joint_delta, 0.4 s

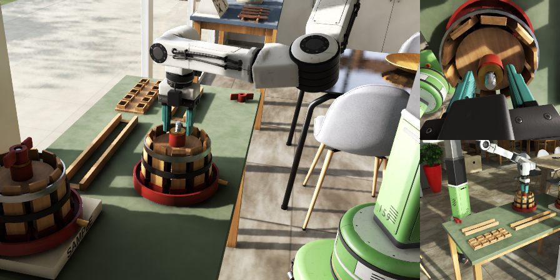R joints -65 65 98 102 -64 -88 -102, 742 59 169, 0 0 -100, 89 -45 0, 52. Torso joints 581. Base. Camera 896 1100 692, -20 -86 -47, -98 19 7

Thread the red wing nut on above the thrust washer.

R502517475523478472488500 B500500500
